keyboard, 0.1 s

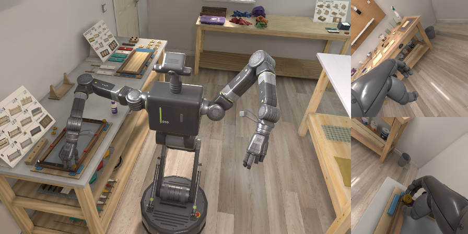R -526 1059 929, -1 100 1, -27 1 -96, 32, tips 15 23 124, 24 70 125, 7 70 126, -10 40 64, -21 39 59. L 334 847 776, 0 100 0, 48 0 88, 46, tips 15 -16 124, 24 -77 125, 6 -77 125, -10 -40 66, -22 -39 60. Base. Camera 1119, 1 62 79, 100 -1 0

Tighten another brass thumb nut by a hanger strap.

R> q7 x1 little 0 0 1
